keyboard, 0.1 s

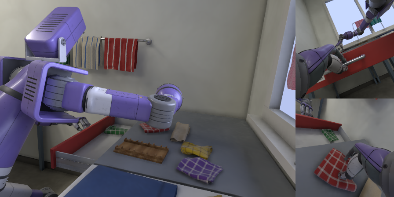R 58 347 977, 0 100 1, -31 -1 95, 30, tips 15 15 124, 15 78 125, 6 43 74, -10 40 66. L -346 458 1066, 64 62 -46, -62 77 17, 0, tips 14 -44 123, 21 -55 125, 4 -50 123, -12 -48 120. Base. Camera 1157, 1 21 98, 100 -6 0

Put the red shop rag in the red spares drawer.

R> f3
